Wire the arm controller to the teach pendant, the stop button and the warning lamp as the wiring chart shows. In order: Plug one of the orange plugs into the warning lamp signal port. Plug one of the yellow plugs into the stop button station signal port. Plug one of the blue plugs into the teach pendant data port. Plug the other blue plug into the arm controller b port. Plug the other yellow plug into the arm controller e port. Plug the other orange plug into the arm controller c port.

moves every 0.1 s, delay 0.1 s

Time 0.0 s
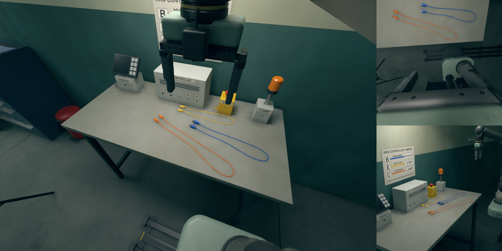C548 R504545312500600500594500467110e547520240

hold
B500503500
B500511500
B501522500
B501533500
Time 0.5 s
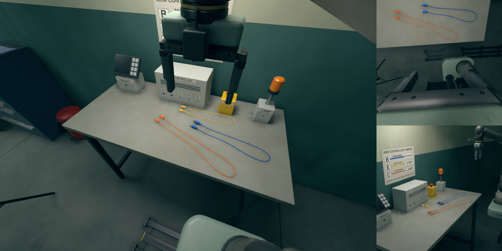C548 R504545312500600500594500467110e547520241

B500542500
B501549501
B502556501
B501561501
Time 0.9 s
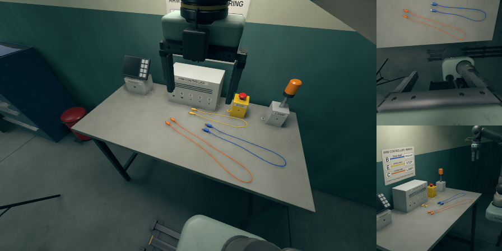C548 R504545312500600500594500467110e547520240

B501564500
B502565500
B502565500
B501562501
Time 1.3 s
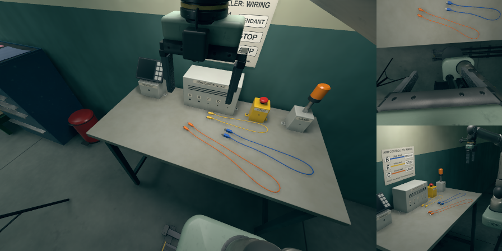C548 R504545312500600500594500467110e548520240

B501558501
B502552501
B501545500
B501536500
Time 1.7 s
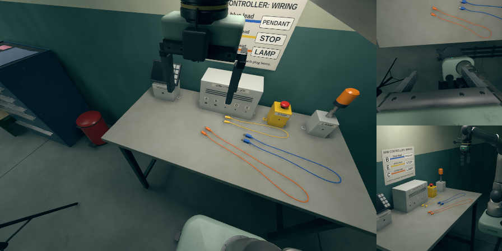C548 R504545312500600500594500467110e548520240

B501526500
B500516500
hold
hold
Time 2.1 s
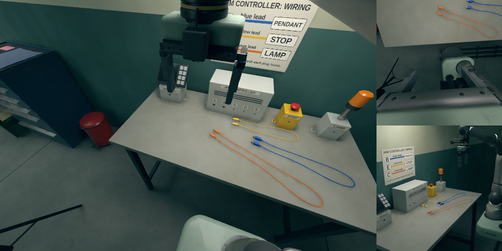C548 R504545312500600500594500467110e548520240

hold
hold
hold
hold
R501502501500499500492
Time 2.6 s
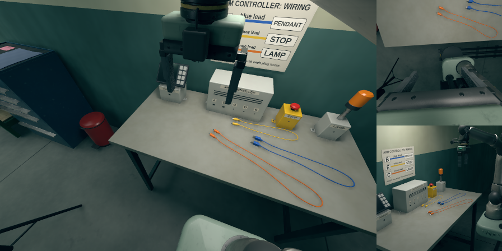C548 R504545312500600500594500467110e547520240

R504510508502497500500
R508519516504494501492
R512528524505490502500
R515534530506488502492
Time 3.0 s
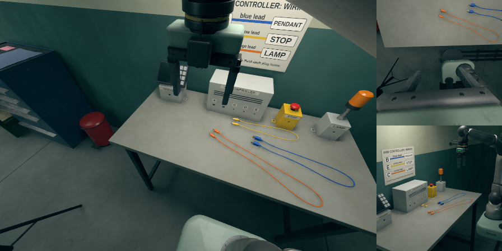C548 R507551317499600504596502474094e549521239

R516537532507487501500
R516537531507487501492
R516537531507487502500
R516537532507487502492
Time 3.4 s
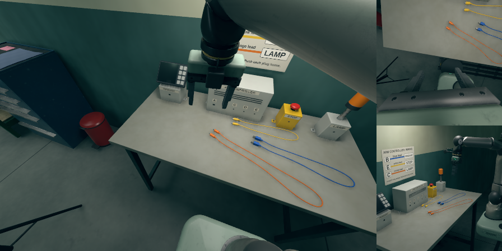C548 R514567331495599513600506494078e549520240

R516537532507487502500
R515537531507487502492
R515537531507488501500
R515537531507488501492
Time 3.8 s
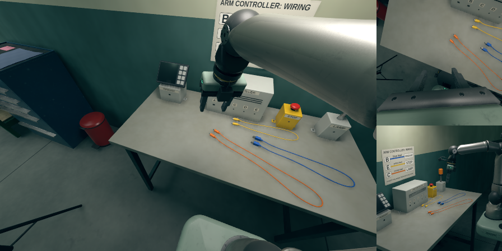C548 R521584345489597521599508514062e546520245

R515537531507487502500
R516537532507487502492
R516537532507487502500
R516537532507488502492
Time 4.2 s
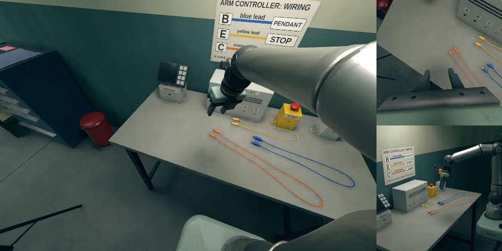C548 R528600358482594527594508534046e541521257

R516536531507488502500
R515537531507487501492
R515538531508487501500e491513542
R514539529507487502500
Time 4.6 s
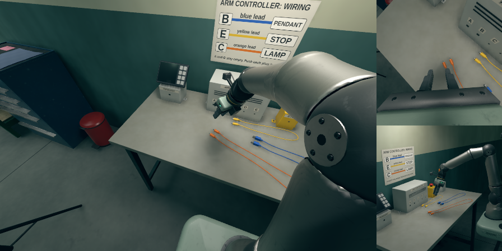C548 R535617372474591532585506552030e536525274

R512541525507488502500
R510543520507488502500
R505539511506489502500
R501532504505492502500
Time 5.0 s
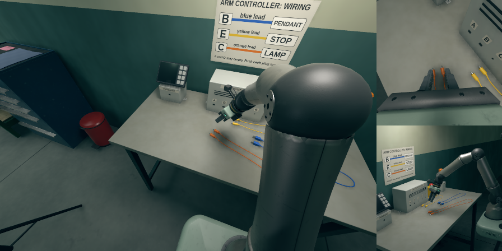C548 R540635381465587535574502568030e539533291

R500521500503495501500
R500511500502497500500
R499505500
hold
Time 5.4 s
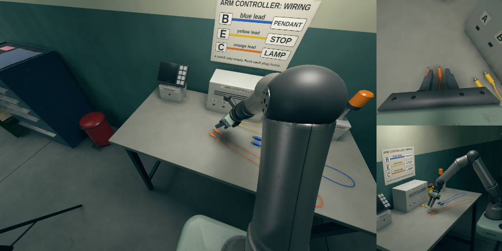C548 R540643382462585536568500573030e541535295

hold
hold
R500490500
R500483500500499500500
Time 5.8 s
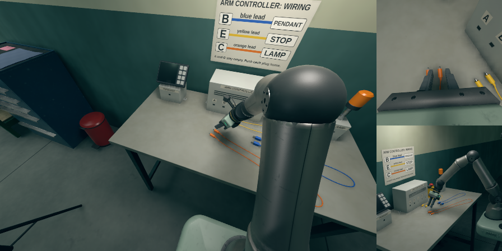C548 R540642381462585536569500573030e541534293

R500494500
R500509501500499500500e498504507
R500511500
R500507499
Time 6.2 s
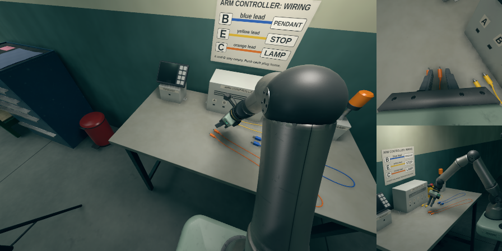C548 R540642381461585535567500574030e540535294

R501503500
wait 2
R500500500
R500501501
R498507502
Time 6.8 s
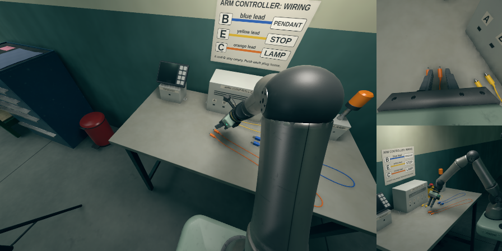C548 R540643382461585536567500574030e540535295

R496514503
R496520503
R498521502
R499515501
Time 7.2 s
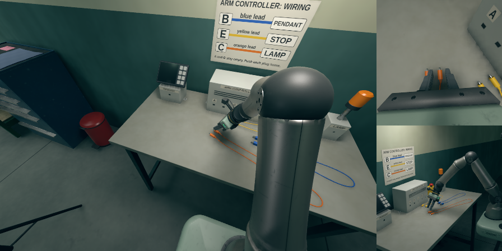C548 R539649383461585536567500574030e541537299

R500508500
R501503500
hold
hold
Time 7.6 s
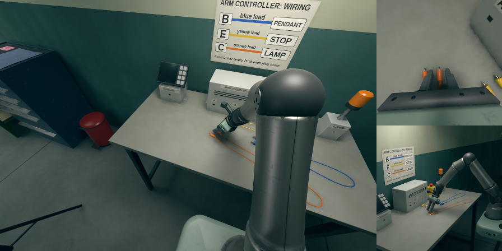C548 R539653383461585536567500574030e541539301

R500500500500500500470
hold
hold
hold
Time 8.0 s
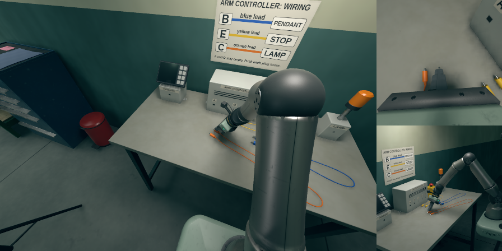C548 R539653383461585536567500574000e541539301

R503495499
R509484497500502500500
R517472496500506500500
R523463495500509500500
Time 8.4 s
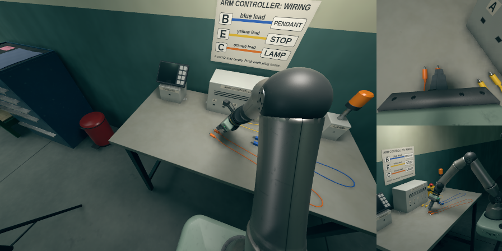C548 R543646382463585537571500571000e542536296

R530463493500510500500
R537468491500510500500e503488478
R543476490500511501500
R546485490500511500500
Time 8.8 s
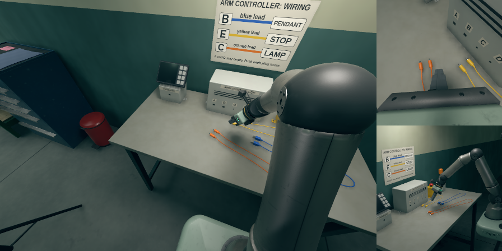C548 R558632378469585543581500559000e544530286

R550492489499511500500
R549498489499510500500
R550500488500511500500
R550500488500511500500
